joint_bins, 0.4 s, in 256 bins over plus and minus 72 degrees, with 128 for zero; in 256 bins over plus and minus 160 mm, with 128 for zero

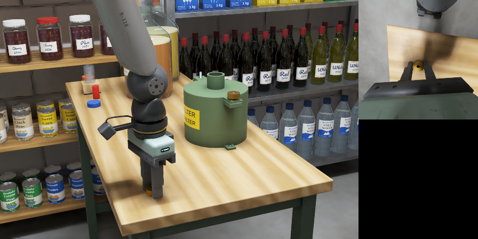R joints 21 45 11 118 -25 20 -3, 470 -86 14, 0 0 -100, -23 97 0, 29. Torso joints 491. Camera 271 -858 462, 30 89 -35, 94 -33 -2

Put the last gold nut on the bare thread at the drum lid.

128 117 136 126 132 142 124 44 128
